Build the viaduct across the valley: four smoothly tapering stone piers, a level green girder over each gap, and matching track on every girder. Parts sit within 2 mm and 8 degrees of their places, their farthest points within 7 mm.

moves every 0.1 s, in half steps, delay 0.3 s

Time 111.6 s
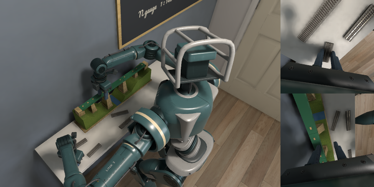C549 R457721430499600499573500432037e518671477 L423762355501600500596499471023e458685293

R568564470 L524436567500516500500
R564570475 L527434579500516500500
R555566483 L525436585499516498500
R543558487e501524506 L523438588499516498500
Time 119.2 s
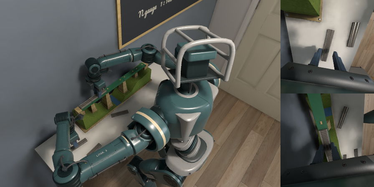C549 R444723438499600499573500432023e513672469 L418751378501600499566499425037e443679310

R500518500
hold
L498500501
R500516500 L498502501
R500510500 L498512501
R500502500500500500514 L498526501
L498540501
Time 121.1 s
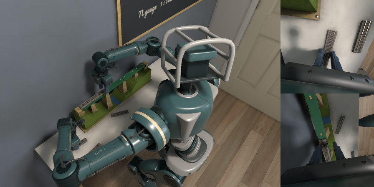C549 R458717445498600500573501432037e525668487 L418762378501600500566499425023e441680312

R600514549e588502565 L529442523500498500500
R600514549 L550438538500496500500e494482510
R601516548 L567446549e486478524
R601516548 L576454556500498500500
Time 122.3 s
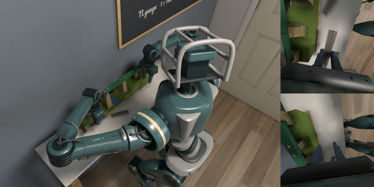C549 R517726472498600500573501432037e580675515 L450734406500600499569499428023e432666337

L529464594502496499500
L524464597
L517466598500498500500
L516468599500498500500
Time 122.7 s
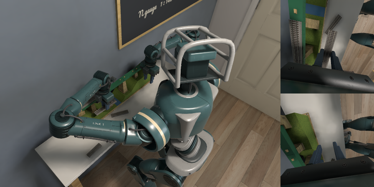C549 R517727473498600500573501432037e580675515 L459726426500600499571499430023e432659359

L517472598503498501500e532484588
L514486589503498501500
L511502575501498502500
L506516547500498500500
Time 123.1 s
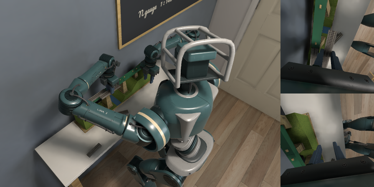C549 R517727473499600500573501432037e580675515 L463719447501600499572499431023e438656380

L502520520
L499514505
hold
hold
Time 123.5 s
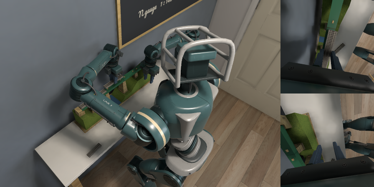C549 R517727473498600500573501432037e580675515 L465720461500600499574499432023e442658390

hold
L501504497
L502510499
L500514500
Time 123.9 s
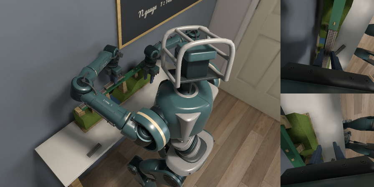C549 R517727473498600500573501432037e580675515 L465721461500600500573500432023e442658391

L500514500501500502500
L500512500
L500512500
L500510500
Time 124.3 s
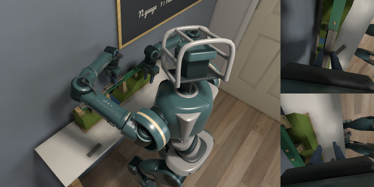C549 R517727473498600500573501432037e580675515 L465723461500600500573500432023e442659391

L502512499
L501514497
L501516497
hold
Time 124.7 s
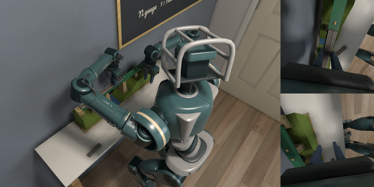C549 R517727473498600500573501432037e580675515 L465725461500600501574501432023e441660391

hold
L500508500
L499502498499500498514
L501500497
hold
L501498502
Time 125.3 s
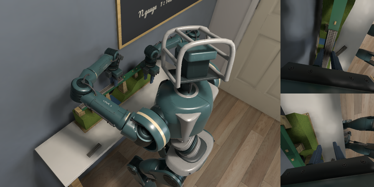C549 R517727473498600500573501432037e580675515 L465725461500600500574500432023e441660390

hold
hold
L500498500
L500488500
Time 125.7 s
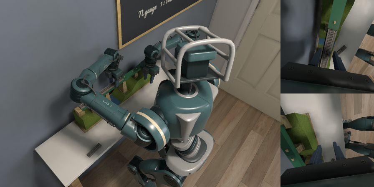C549 R517727473498600500573501432037e580675515 L465725461500600500574500432037e441660390

L500478496
L496464477
L493458456
R500500500 L489474428500498500500
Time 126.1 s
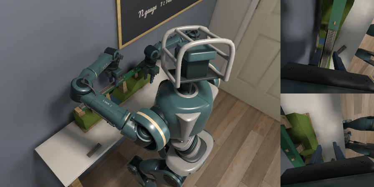C549 R517727473498600500573501432037e580675515 L465723461500600500574500432037e441659390

R497500499 L487498408e473488416
R491502492500502500500 L484518401
R481506483500506500500 L484526403500498500500
R462512466500510500500 L484532403
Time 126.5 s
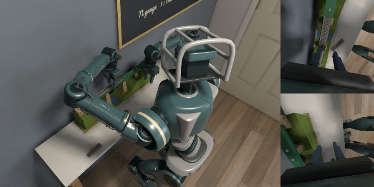C549 R517727473498600500573501432037e580675515 L463717449500600501574500433037e438656381

R446516450500514500500e419498487 L482534404497498499500
R432520438500518500500e402498478 L480536405497498499500
R424522433500520500500e393504467 L477536407
R424522428500522500500e395506459 L474538407500498500500
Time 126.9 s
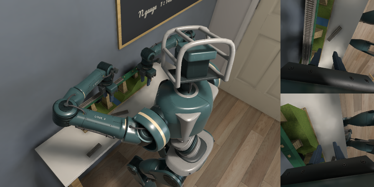C549 R509730466499600500568501427037e568675514 L459724425500600500575500434037e432659355

R424522428500522500500 L472538408
R422522429500520500500 L469536410497498499500
R422522429499520503500 L465536412497498499500
R422522429499522503500 L462538413
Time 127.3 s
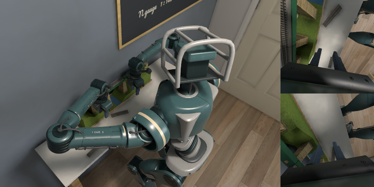C549 R495734452499600500557500418037e550676508 L455731407500600501576500435037e432665338

R425522430500520500500 L460538414500498500500
R431522436500518500500e438510432 L458538415
R440522447499516503500 L458538418498498501500
R460522467499512503500 L463536427
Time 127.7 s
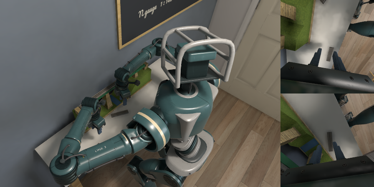C549 R478739436500600499543500410037e531679494 L447739387501600500576500436037e439675315

R481520483 L469534437498498501500
R493512495500502500500 L480528461
R497504499500502500500 L489522481
L496512493
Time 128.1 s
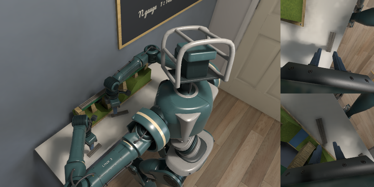C549 R467744426499600499533499406037e519683480 L437748369501600500577499437037e454683296

hold
hold
hold
hold
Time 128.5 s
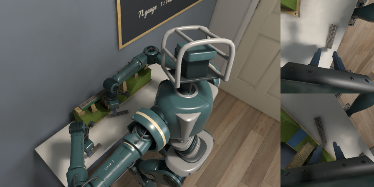C549 R466745426500600499532499405037e519683480 L436751366500600500577499437037e456684295

hold
B499495500
B498487500
B498480500
B498477500
B498480500
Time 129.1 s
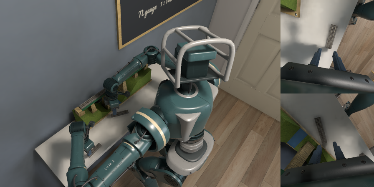C549 R467745427500600499532499405037e521683482 L437752367501600500578499437037e458684296

B499488500
hold
hold
hold
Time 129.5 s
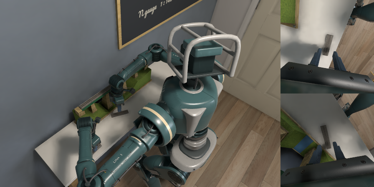C549 R474744433499600499532499405037e527683487 L444751373500600499578500437037e464684302

L500500500
hold
hold
R500510500
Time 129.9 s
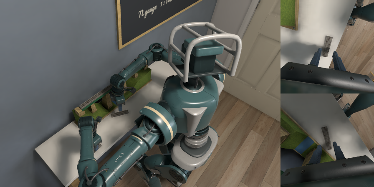C549 R474744433499600499532499405037e527683487 L444751373500600500578499437037e464684302

R500524500
R500544500
R500556500
R500554500
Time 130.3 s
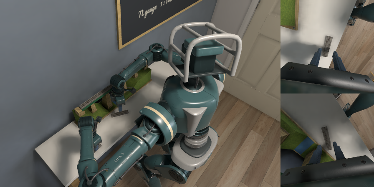C549 R474746433499600499532499405037e527684487 L444751373500600500578499437037e464684302

R500542500
R500528500
R500518500
hold
